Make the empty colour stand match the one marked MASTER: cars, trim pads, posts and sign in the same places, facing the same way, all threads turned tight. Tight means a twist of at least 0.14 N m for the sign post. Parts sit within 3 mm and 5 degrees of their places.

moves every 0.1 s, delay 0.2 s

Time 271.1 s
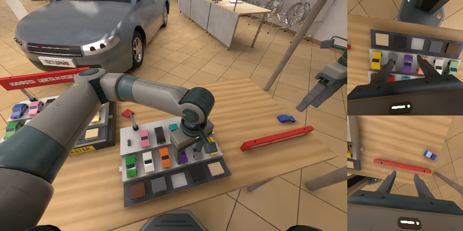C548 R627592342500600500596500528064e658548267 L510622311500600500416500445084e434565342 E500548

L444495570500454501500
L444498571500453500500
L443499571501453500500
L442500571501453500500
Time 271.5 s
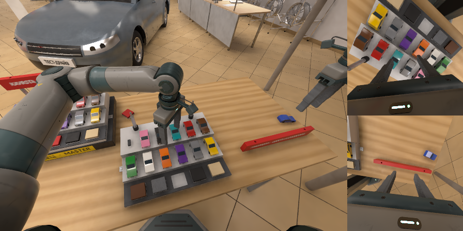C548 R627591342500600500596500528064e659548267 L493619333500600499453499412084e411562339 E500548

L441500569501454501500
L439502567501454501500
L436507563501454501500
L432514558501454501500
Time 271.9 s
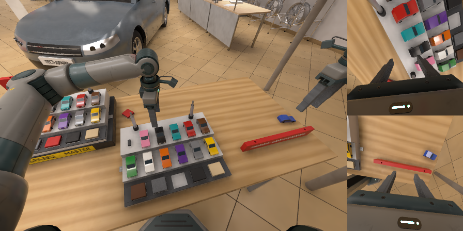C548 R627591342500600500596500528064e659548267 L475619356500600499502499400084e395561334 E500548

L429523551501456500500
L428530544501458500500
L431535536501462500500e474513482
L436535530501466501500
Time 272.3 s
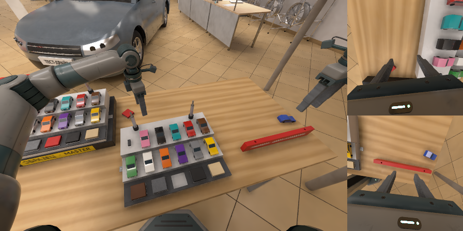C548 R627592342500600500596500528064e659548267 L455623375500600499550499413084e385563329 E500548

L448529522501473501500
L461522515501480501500
L476512508501488501500
hold
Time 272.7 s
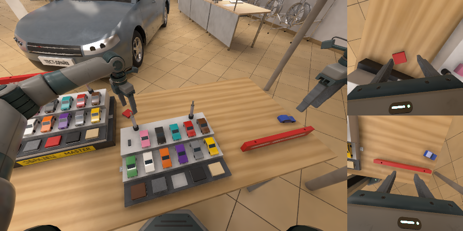C548 R627592342500600500596500528064e659548267 L436634384500600499577499437084e378567323 E500548

hold
hold
L499500499
hold
hold
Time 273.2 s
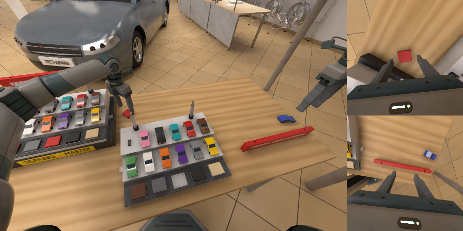C548 R627592342500600500596500528064e659548267 L432636386500600500582500443084e376568322 E500548

hold
L499508499
L499518499
L499526499
L499527499
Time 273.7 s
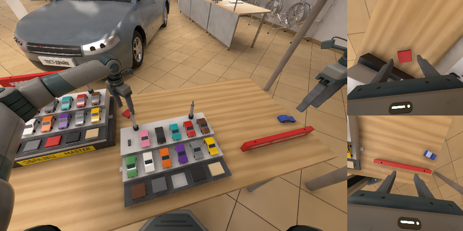C548 R627592342500600500596500528064e659548267 L431638386499600500582500443084e376569322 E500548

L499520499
hold
L499504499
hold
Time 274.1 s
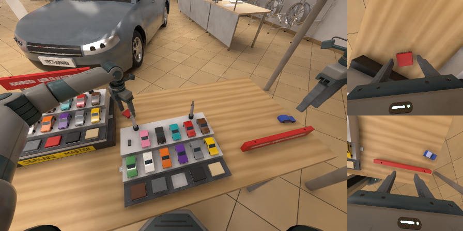C548 R627592342500600500596500528064e659548267 L431645386499600499582500443084e376573321 E500548

hold
hold
L499499499500499499460
L499499499500499499460
L499499499500500500460
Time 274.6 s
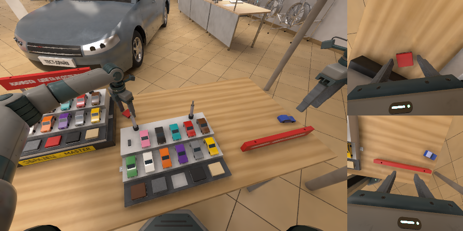C548 R627592342500600500596500528064e659548267 L431646386499600500582500443084e376573321 E500548

L500499499501500500490
L500499499501500500490
L500499499500500500490
hold
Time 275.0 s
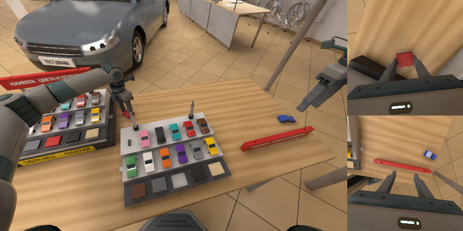C548 R627592342500600500596500528064e659548267 L431646386500600500582500443055e376574321 E500548

hold
hold
L499499499
hold
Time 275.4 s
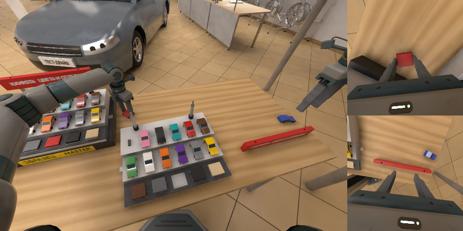C548 R627592342500600500596500528064e659548267 L431646386500600500582500443055e376574321 E500548

hold
L501490498
L506479495501498500500
L519465488501496500500
L533457479500492500500e507483509
L548452470500489500500e513482513
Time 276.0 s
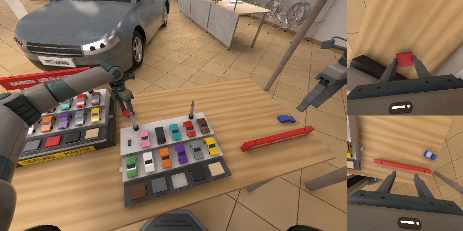C548 R627592342500600500596500528064e659548267 L432643385500600500583500444055e376573321 E500548

L558452462499486500500e520482517
L565454456499485499500e525484519
L567458452499484499500
L568466446499483499500
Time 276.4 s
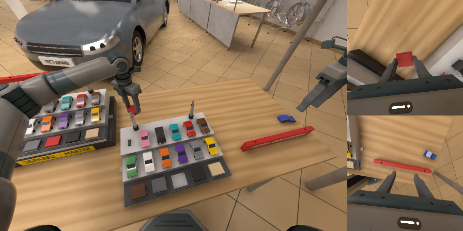C548 R627591342500600500596500528064e659548267 L447628376500600501589501454055e378567324 E500548

L567474441499482500500
L565484435499481500500
L562491430499481499500e541488520
L557497425499481499500e542486519
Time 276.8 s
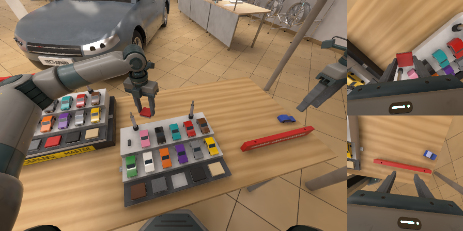C548 R627591342500600500596500528064e659548267 L469618360500600501596501472055e388563330 E500548

L552499421499481499500
L546500416498480499500
L541500414499481499500
L536504412499481499500
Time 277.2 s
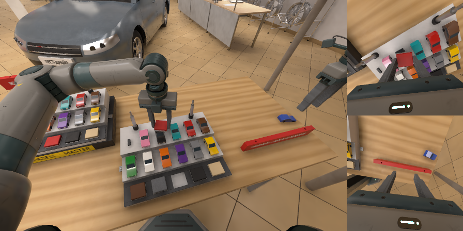C548 R627591342500600500596500528064e659547267 L486616337500600501600500492055e401559336 E500548

L532509412499482500500
L527516418498483500500
L522524427498485500500
L515538447499489499500
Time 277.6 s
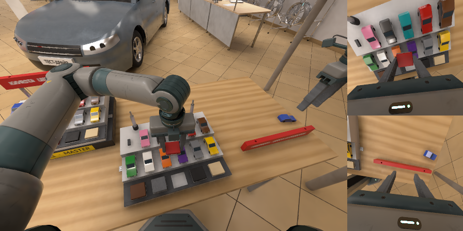C548 R627590342500600500596500528064e658547267 L498617310500600501599500513055e418560341 E500548

L509550466499493499500
L503550483
L501542491
L499526496
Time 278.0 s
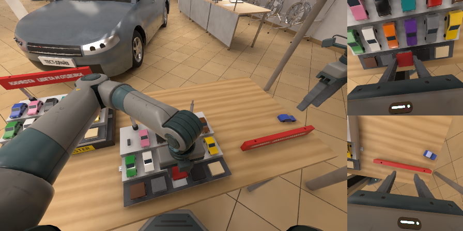C548 R627591342500600500596500528064e658547267 L502629294500600500597500525055e433569342 E500548

L500513498
hold
L499501499
hold
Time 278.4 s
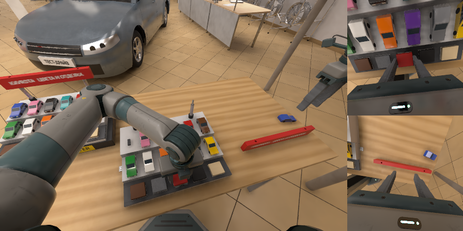C548 R627591342500600500596500528064e658547267 L503638293500600500597500525055e433578340 E500548

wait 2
L499500499
L499501498
L499504498
L499505498
L499506499
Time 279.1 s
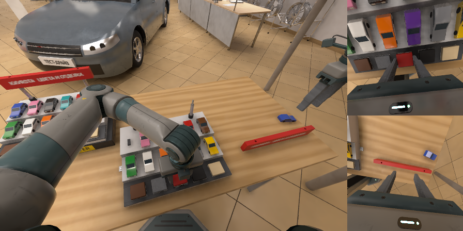C548 R627591342500600500596500528064e658547267 L503639293500600500597500525055e432578339 E500548

L499506499
L499505499
L499503499
hold
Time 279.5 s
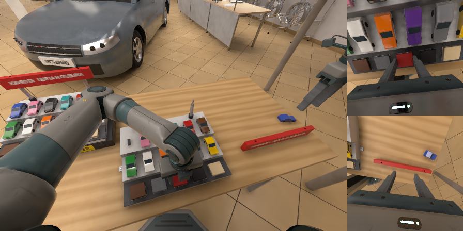C548 R627591342500600500596500528064e658547267 L503641293500600500597500525055e432580339 E500548

L499500499500500500510
L499500499500500500509
hold
hold
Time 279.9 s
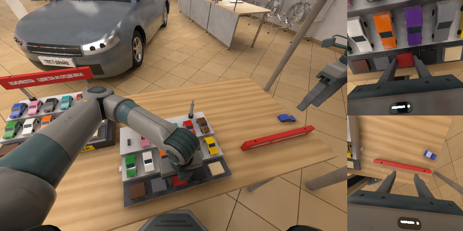C548 R627591342500600500596500528064e658547267 L503641293500600500597500525065e432580339 E500548

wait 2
R503504503500496500506 L499490500
R507510507500490500500 L497478502
R515520515500481500500 L492461508
R522529522500473500500 L483448517
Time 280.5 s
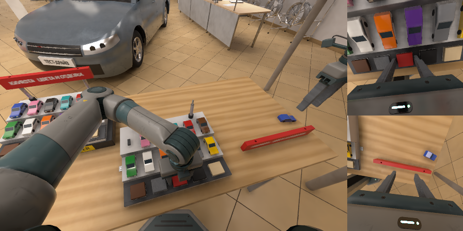C548 R627591343500600500595500530070e658547267 L503640293500600500597500525064e432580339 E500548

R529538529500465500500e497508512 L467446530
R534545533501460500500e495508515 L452451541
R537549536501456499500 L438459546
R538550537502454499500 L429464545
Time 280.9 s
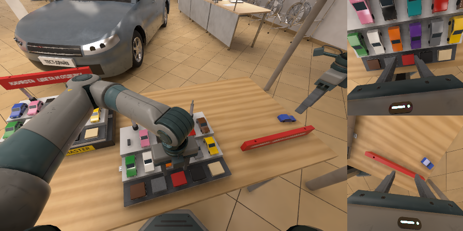C548 R634601350499600499582501557070e657550270 L496626299500600500597500525064e426570341 E500548

R539551538501453499500 L423466540
R539551538502454499500 L420467534
R537548535501457499500 L417467527
R533543531502461499500 L415468522
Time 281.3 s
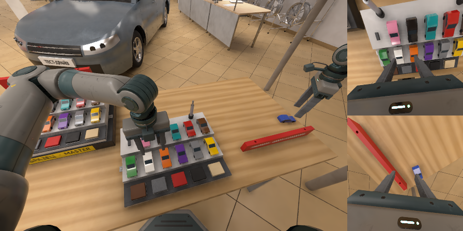C548 R647618362499600499545501589070e655554276 L475615313501600499597499525064e397559335 E500548

R526533525502469499500 L414468519
R519524518502477499500 L413468517
R512514510 L413468517
R506506505501493499500 L413468517
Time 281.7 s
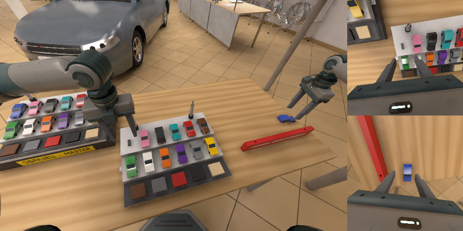C548 R657631371499600499506501600070e650559286 L449605321501600500597499525064e368552318 E500548

L413468518
L413468518
L413468520
L413468522
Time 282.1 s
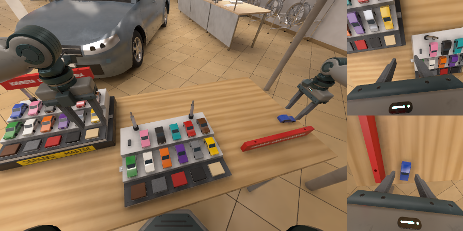C548 R660634374500600500497500600070e648561289 L422595328501600500597499525064e348549296 E500548

L414469524
R500499499 L416469525
L420470525
L427472524501500502500e496492489
